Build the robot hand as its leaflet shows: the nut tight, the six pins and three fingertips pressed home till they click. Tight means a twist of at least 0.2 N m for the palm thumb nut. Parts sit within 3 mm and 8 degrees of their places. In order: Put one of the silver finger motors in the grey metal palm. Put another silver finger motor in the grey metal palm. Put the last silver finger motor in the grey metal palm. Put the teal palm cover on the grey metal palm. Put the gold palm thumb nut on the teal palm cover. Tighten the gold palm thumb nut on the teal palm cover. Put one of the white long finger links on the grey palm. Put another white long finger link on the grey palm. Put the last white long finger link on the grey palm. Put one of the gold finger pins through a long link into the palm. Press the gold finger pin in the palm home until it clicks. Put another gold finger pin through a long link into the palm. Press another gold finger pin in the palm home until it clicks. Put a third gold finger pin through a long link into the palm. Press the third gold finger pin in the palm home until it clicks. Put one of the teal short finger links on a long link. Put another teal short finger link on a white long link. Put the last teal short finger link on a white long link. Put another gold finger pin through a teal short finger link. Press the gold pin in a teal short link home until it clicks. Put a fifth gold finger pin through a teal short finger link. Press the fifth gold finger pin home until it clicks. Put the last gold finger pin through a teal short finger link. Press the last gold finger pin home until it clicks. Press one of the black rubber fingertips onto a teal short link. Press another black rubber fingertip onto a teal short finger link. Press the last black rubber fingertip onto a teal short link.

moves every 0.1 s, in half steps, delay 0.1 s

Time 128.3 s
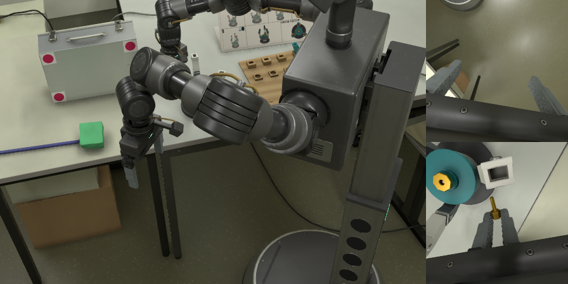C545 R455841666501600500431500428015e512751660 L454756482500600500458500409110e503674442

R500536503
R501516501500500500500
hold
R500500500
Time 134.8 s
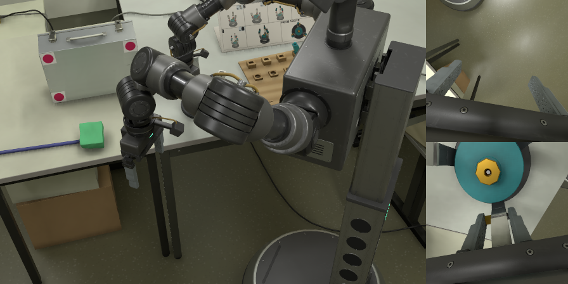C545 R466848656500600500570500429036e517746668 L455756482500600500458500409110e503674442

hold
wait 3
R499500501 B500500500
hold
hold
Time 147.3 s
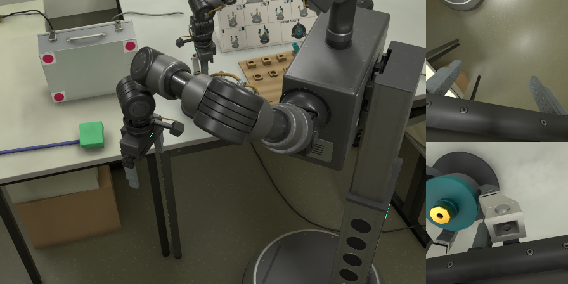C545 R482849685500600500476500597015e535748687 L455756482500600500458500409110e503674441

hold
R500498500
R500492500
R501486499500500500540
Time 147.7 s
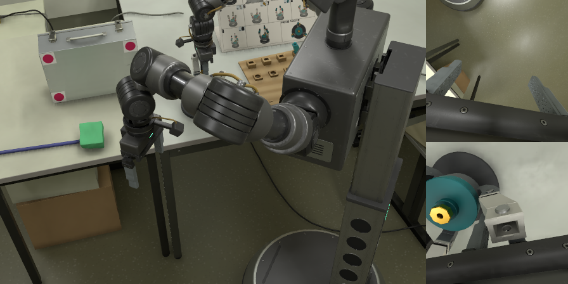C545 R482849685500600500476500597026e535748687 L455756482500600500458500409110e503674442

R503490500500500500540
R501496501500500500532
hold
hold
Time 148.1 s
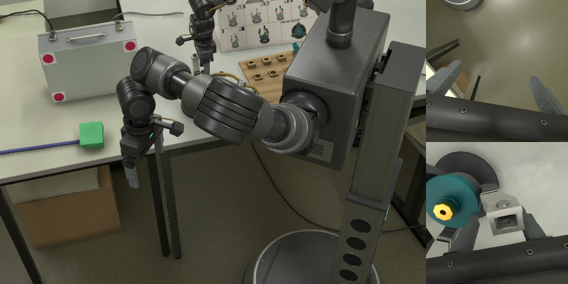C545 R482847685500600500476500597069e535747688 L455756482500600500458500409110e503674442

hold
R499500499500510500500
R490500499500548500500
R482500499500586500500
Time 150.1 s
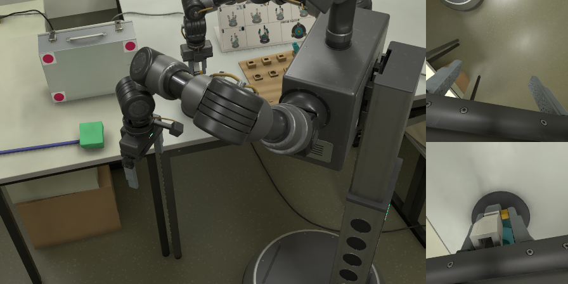C545 R476848683500600500597500525036e532756684 L454756482500600500458500409110e503674442

hold
hold
R503500500500500500514
hold
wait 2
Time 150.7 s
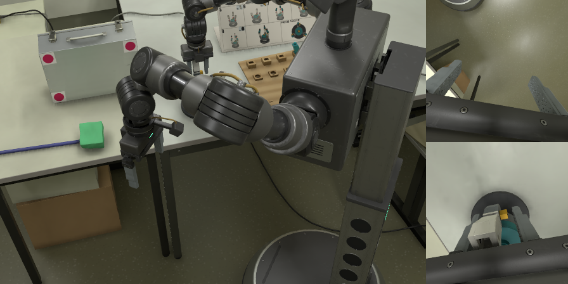C545 R476848683500600500597500525050e532756684 L455756482500600500458500409110e503674442

hold
R500500500
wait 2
R500488500
R500476500e501476504
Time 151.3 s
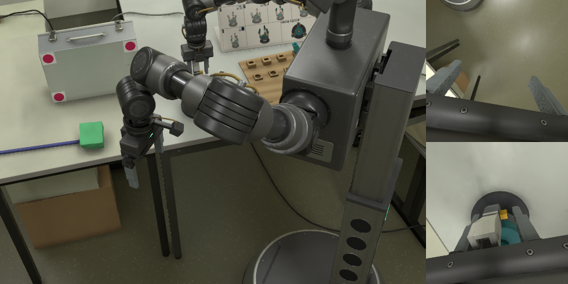C545 R476848683500600500597500525050e532756684 L455756482500600500458500409110e503674442

R500456500e499454507
R501438501e503440508
R500420500e500424508
R503410500e506418506
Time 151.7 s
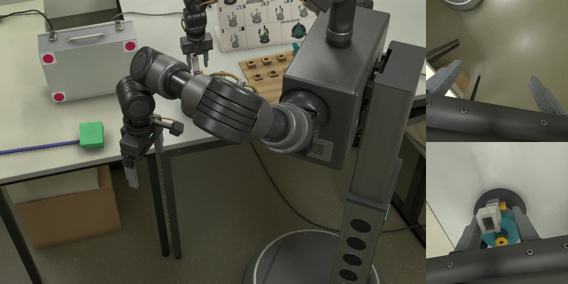C545 R476838683500600500597500525050e533748685 L455756482500600500458500409110e502674441

R513420498e516434512
R527436498e526442517
R552464495e540460528
R576492493499498499486e562482543
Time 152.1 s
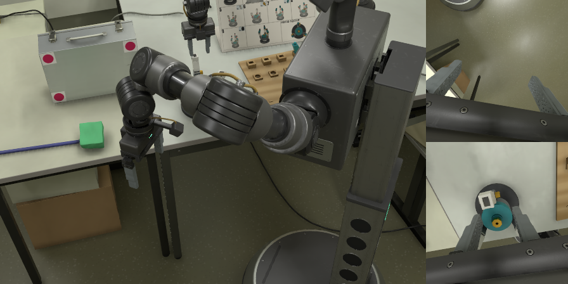C545 R479824683499600500597501525050e536733688 L454756482500600500458500409110e502674441

R597518488
R612536488
R619544487
R620546485501498499500
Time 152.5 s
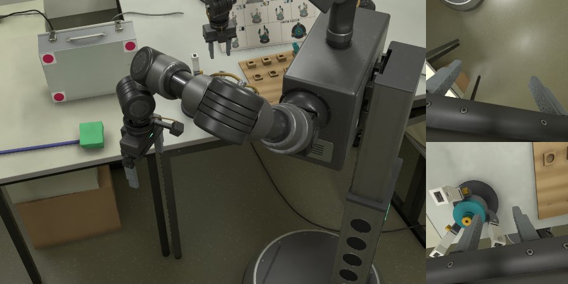C545 R500827680500600500597500526050e550733697 L455756482500600500458500409110e503674442

R617544485e580526535
R619544487499498499500e578522528
R621546486499498499500
R620546485
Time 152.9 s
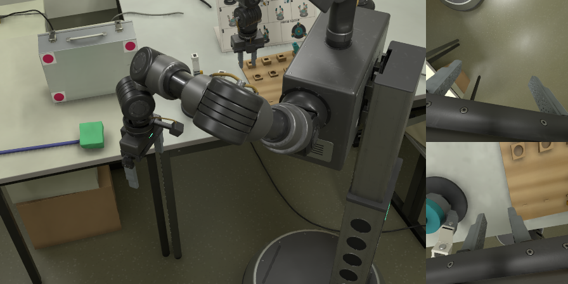C545 R525836677500600500596500527036e568738705 L454756482500600500458500409110e502674441

R620548485
R619544487500498500500
R620544485
R619546484
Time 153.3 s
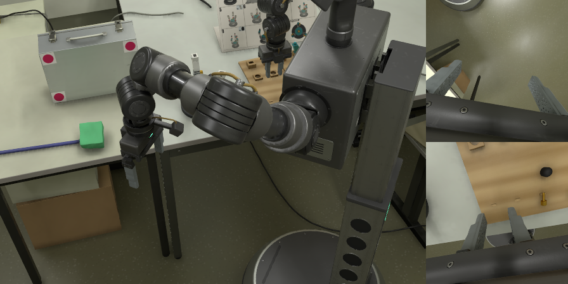C545 R546845674500600501596500528036e586745708 L455756482500600500458500409110e502674441

R613548487499498499500
R603548488
R580548491
R558544492e552524492
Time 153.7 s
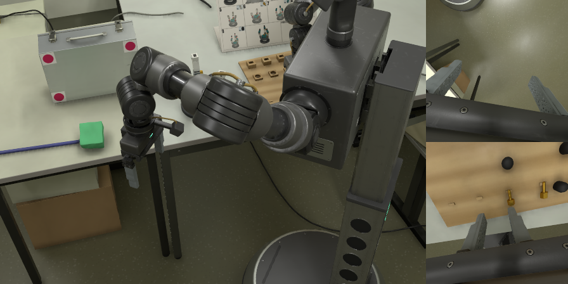C545 R572856671501600500596499529036e605751708 L455756482500600500458500409110e502674441

R532536495e532522495
R514526500
R501512501
hold
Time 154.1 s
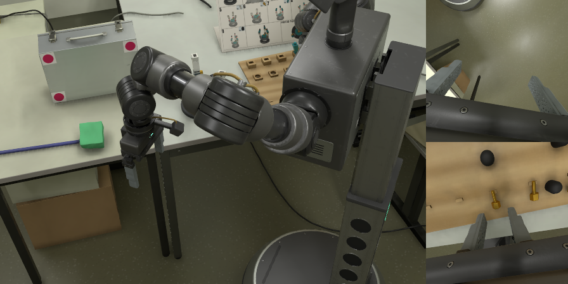C545 R578863670500600500596499529036e612755707 L455756482500600500458500409110e503674442

R499500499
hold
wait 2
R500508500
R500520500
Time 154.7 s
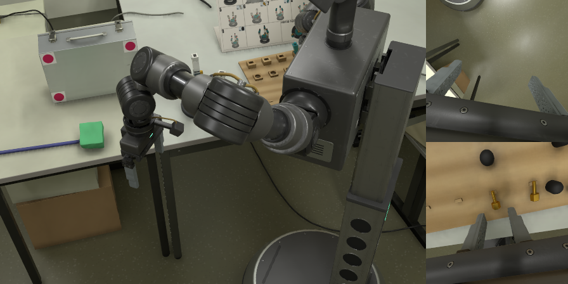C545 R578863670500600500596500529036e612755707 L455756482500600500458500409110e503674442

R500532500
R500536500500500503500
R500532500
R501520499
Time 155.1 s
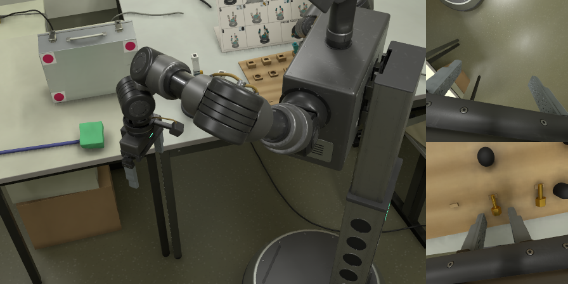C545 R577869670500600500596500529036e610758707 L455756482500600500458500409110e503674442

R500510500500500500500
R500502500
hold
R500498500500500500464
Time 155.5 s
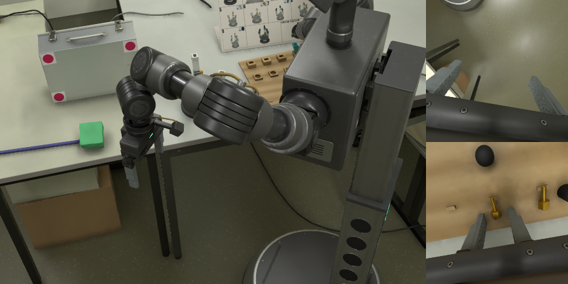C545 R577871670500600500596500529036e609760706 L455756482500600500458500409110e503674442

hold
hold
hold
hold
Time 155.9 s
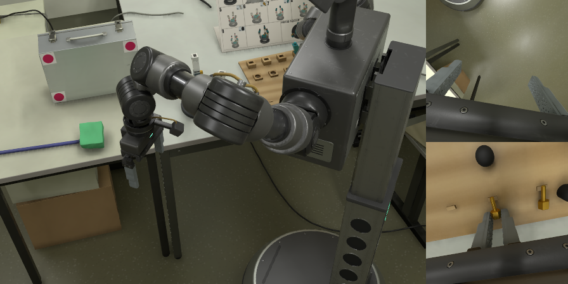C545 R577871670500600500596500529015e609760706 L455756482500600500458500409110e503674442

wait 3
R501490499
R499478499
R493460499
R484446496500502500500
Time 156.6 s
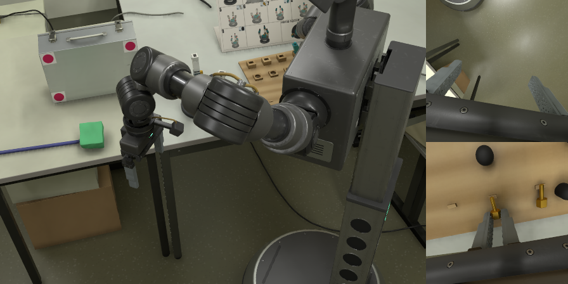C545 R578869670499600500596500529015e610759706 L455756482500600500458500409110e503674442

R467434491500506500500
R447432485501510499500
R423436479501514499500
R405442472500518497500e378486508
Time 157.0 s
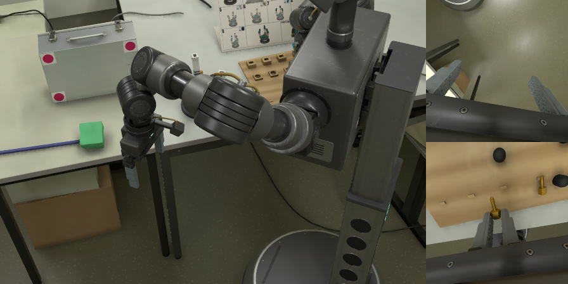C545 R571856668499600500597501525015e607755707 L455756482500600500458500409110e503674442

R393446469500520497500e363480501
R391446469501520499500e363468493
R392446468500520500500
R392446468500520500500
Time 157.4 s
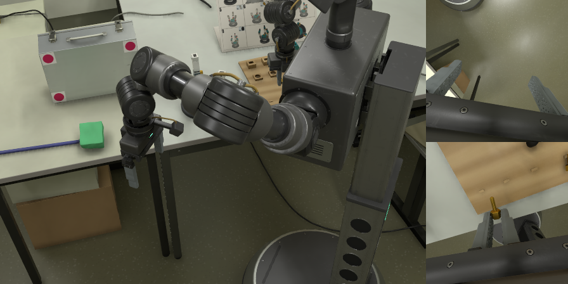C545 R551845662500600500599500512015e582751708 L454756482500600500458500409110e503674442

R392446468500520500500e385444467
R392446468500520500500e395434462
R391444469500520500500
R392448468500520500500e416444455
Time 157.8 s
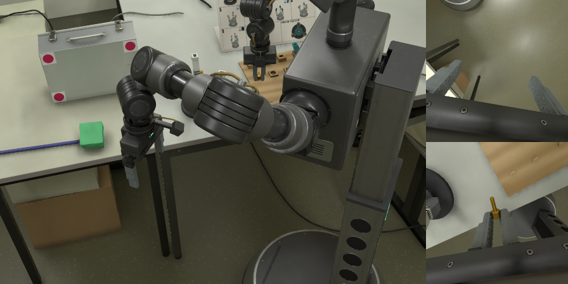C545 R531835657500600500600500500015e559740702 L455756482500600500458500409110e502674442

R392456468501520501500e417446448
R396470469501520501500e423460445
R408498472500518500500
R420528476499516501500
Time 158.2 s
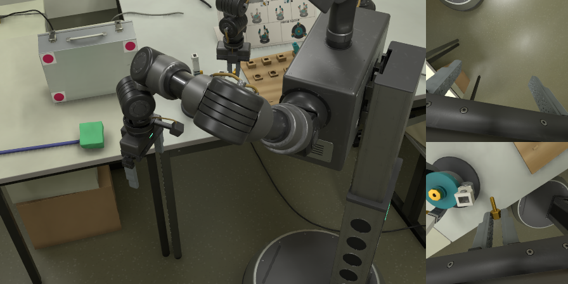C545 R507825650500600501599500484015e541730691 L455756482500600500458500409110e503674442

R440564484499512501500
R455586490500508503500
R473590493501504501500
R484580496501502501500
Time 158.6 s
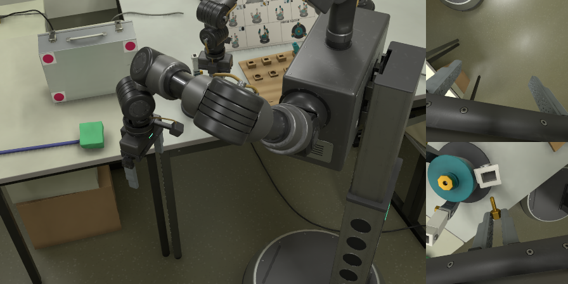C545 R493835646500600500597500475015e531738684 L455756482500600500458500409110e503674442

R494558497
R499536499
R500516500
hold
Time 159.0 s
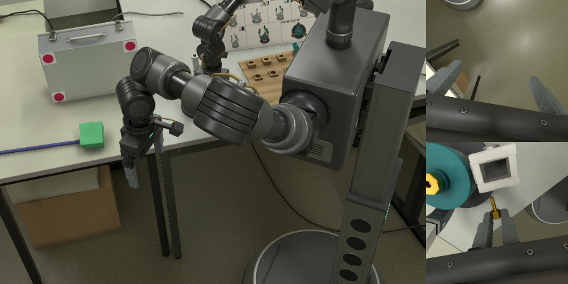C545 R490847645500600501596500474015e528747681 L454756482500600500458500409110e503674442

hold
hold
R501500501500502500500
R503500506
R503500508
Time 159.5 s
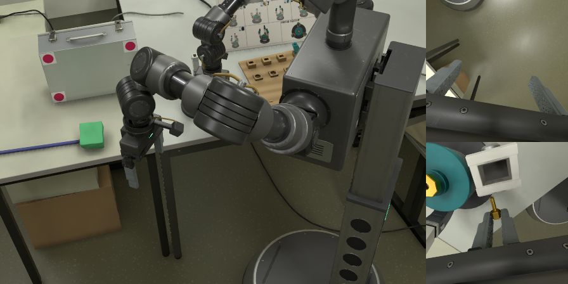C545 R490849646500600501596500473015e528748681 L455756482500600500458500409110e503674442

R504498510
R504498510
R504500510
R503500511
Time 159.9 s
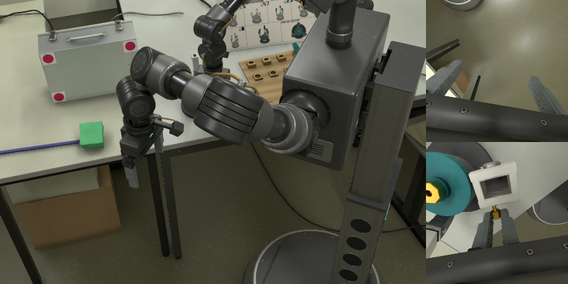C545 R491849648500600501596500473015e529748682 L455756482500600500458500409110e503674442

R503500511499502499500
R503500511
R503500511
R503500511
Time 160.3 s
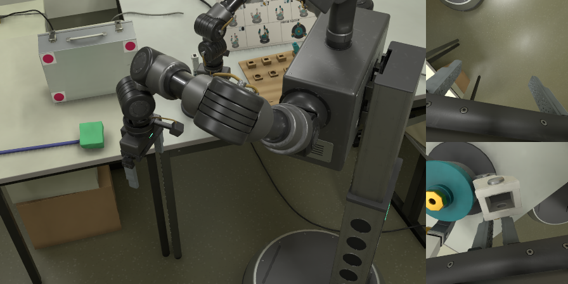C545 R492849650500600500596500472015e531748683 L455756482500600500458500409110e503674442

R503498511
R504498510
R504500510
R506500514
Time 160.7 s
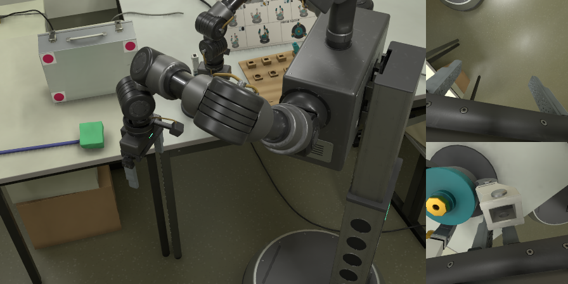C545 R492849652500600500596500472015e532747685 L455756482500600500458500409110e503674442

R504500513
R504500513
R504500513
R504500510
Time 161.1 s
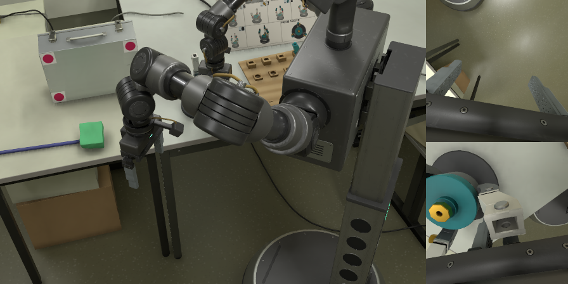C545 R493849654500600500596500472015e533747686 L455756482500600500458500409110e503674442

hold
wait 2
R501500501500500500500
hold
hold
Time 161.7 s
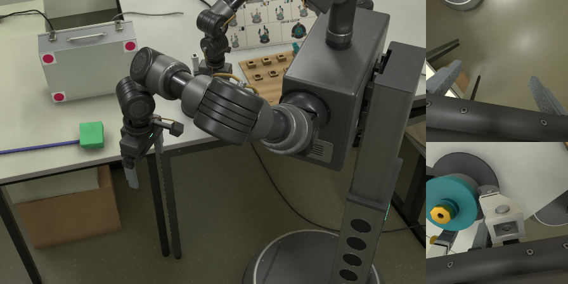C545 R493849654500600500596500472015e534747687 L455756482500600500458500409110e503674442

hold
R501500501500500500511
hold
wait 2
R500498500
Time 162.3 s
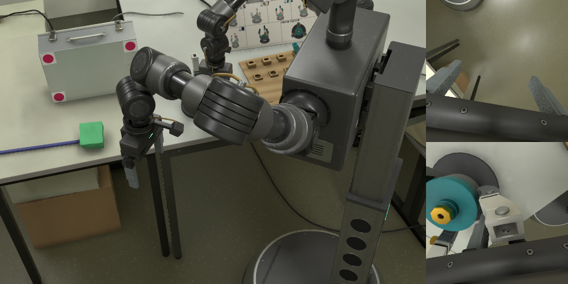C545 R493849655500600499596500472026e534747687 L455756482500600500458500409110e503674442

R500490497
R500486497503500500540
R499490499503500500540
R500498500500500500540
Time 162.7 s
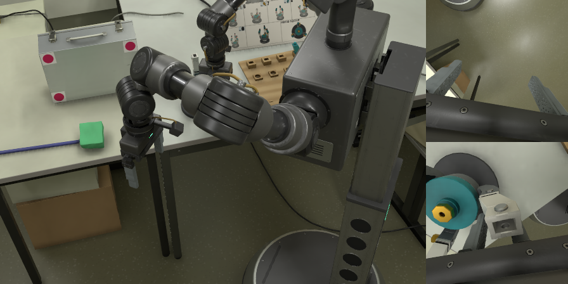C545 R493848654500600500596500472033e534746687 L454756482500600500458500409110e503674442

R500500500
hold
hold
R503500503500484500500
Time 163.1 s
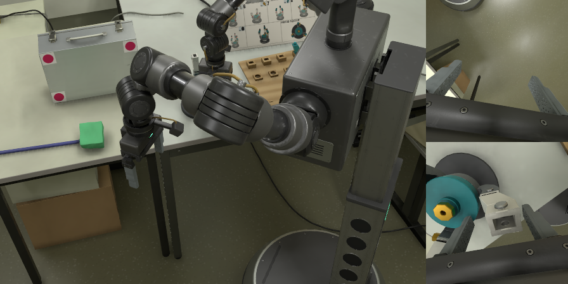C545 R493847654500600500596500472080e534746687 L455756482500600500458500409110e503674442

R511500508500444500500
R520500514500408500500
R522502518500394500500e510480510
R514502520500390500500e506476506
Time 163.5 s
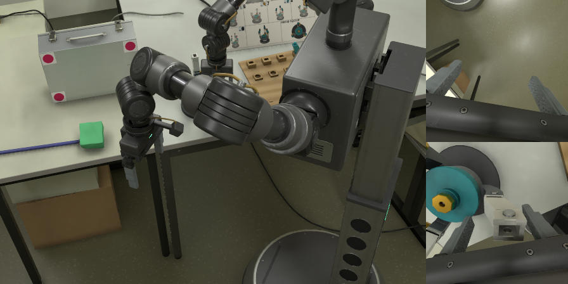C545 R495847655500600500600500497080e535745688 L454756482500600500458500409110e503674442

R502500518499390499500e501482501 Le501500501
R495500514499388499500e501498501
R487500510500388500500
R487502507500406500500
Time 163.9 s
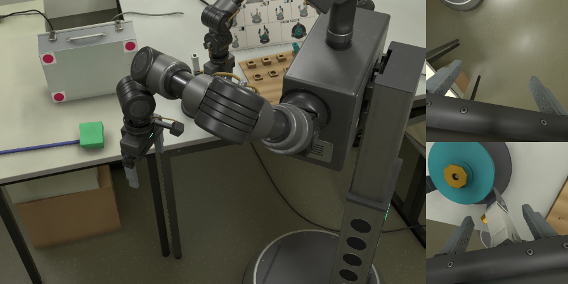C545 R496847659500600500566500575080e536742688 L455756482500600500458500409110e503674442

R489502503500446500500
R496502501500480500460
R501504499500498500460
R503504500500502500460e503512506
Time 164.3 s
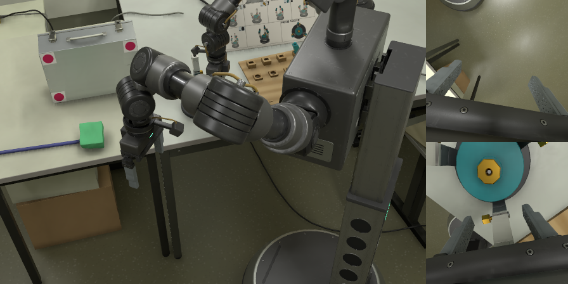C545 R494848660500600500527500596074e535741687 L455756482500600500458500409110e502674442

R500502500499502501460
R500502503500500500460
R500500497499500501464
hold
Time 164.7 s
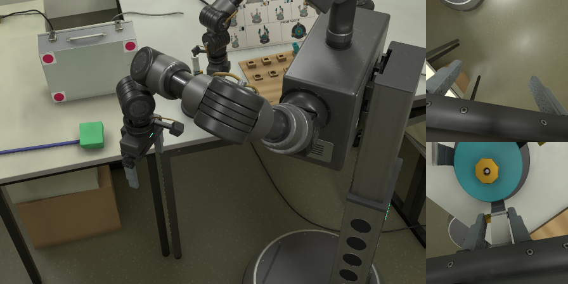C545 R495848661500600500528500596036e536742688 L455756482500600500458500409110e503674442

R500500497500500500500
hold
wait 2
R500500497500500500514
hold
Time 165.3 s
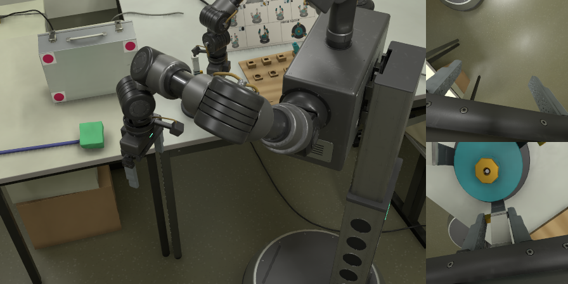C545 R495848661500600500528500596036e536742688 L455756482500600500458500409110e503674442

hold
R499500499
hold
hold
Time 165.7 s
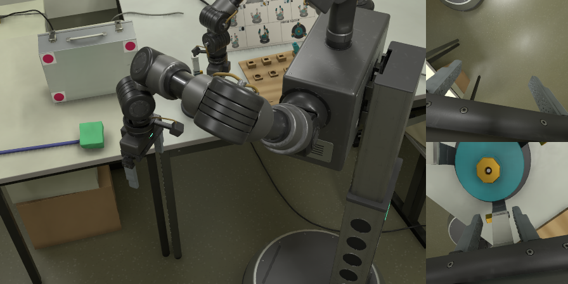C545 R495848660500600500528500596050e536742688 L455756482500600500458500409110e503674442

hold
R500490500
R500476500
R500454500
R500436500
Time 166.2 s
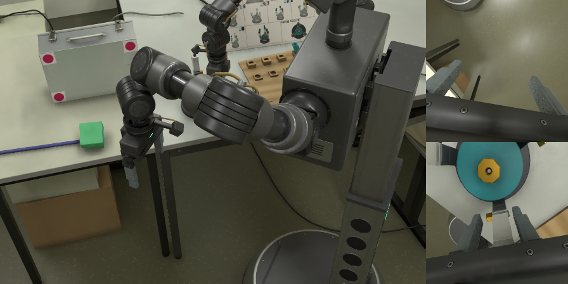C545 R495846660500600500528500596050e536741688 L455756482500600500458500409110e503674442

R500418500
R503410503
R510416510
R524434521500496500494
